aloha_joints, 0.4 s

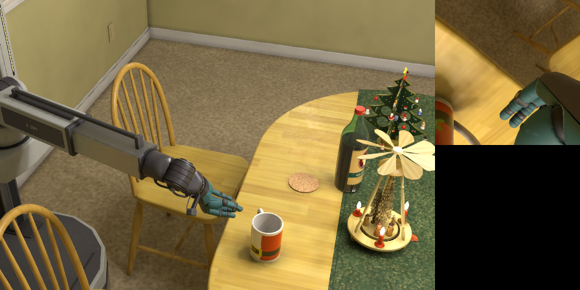R joints 17 91 222 36 -75 159, 849 -116 843, 89 30 -36, -45 38 -80, 34, tips 15 23 122, 21 72 123, 4 72 123, -12 72 120, -28 74 108. Torso joints 493. Camera 1136 -1349 1981, -22 78 -58, 96 27 1
[0.297, 1.596, 0.222, 0.637, -1.308, 2.782, 0.36, 0.015, 0.023, 0.122, 0.021, 0.072, 0.123, 0.004, 0.072, 0.123, -0.012, 0.072, 0.120, -0.028, 0.074, 0.108, 0.493]

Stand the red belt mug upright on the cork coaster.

[0.294, 1.571, 0.235, 0.640, -1.287, 2.768, 0.37, 0.015, 0.023, 0.122, 0.021, 0.072, 0.123, 0.004, 0.072, 0.123, -0.012, 0.072, 0.120, -0.028, 0.074, 0.108, 0.493]
